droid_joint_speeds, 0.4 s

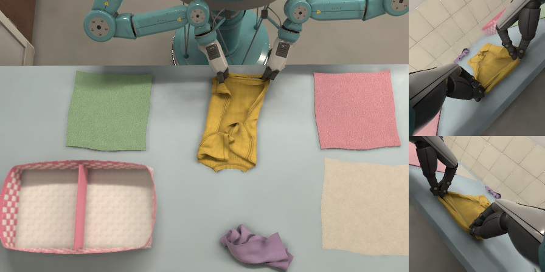R joints 57 31 -91 133 -1 -84 83, 383 -14 803, 16 18 -97, 94 28 21, 0, tips 14 42 125, 21 49 125, 4 49 124. L joints 47 54 -82 143 -5 -74 83, 378 127 802, 18 -16 -97, -96 19 -21, 0, tips 16 -44 125, 23 -55 127, 5 -39 121. Torso joints 241. Base. Camera 880 -64 2042, -23 -1 -97, -1 100 0

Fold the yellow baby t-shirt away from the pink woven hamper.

[0.03, -0.02, -0.06, 0.04, -0.02, -0.09, 0.04, 0.74, -0.004, -0.092, 0.023, 0.003, 0.073, 0.017, -0.002, 0.052, 0.009, 0.00, 0.00, 0.00, 0.00, 0.00, 0.00, 0.00, 1.00, 0.000, 0.000, 0.000, 0.000, 0.000, 0.000, 0.000, 0.000, 0.000, -0.001, 0.000, 0.000, 0.000]
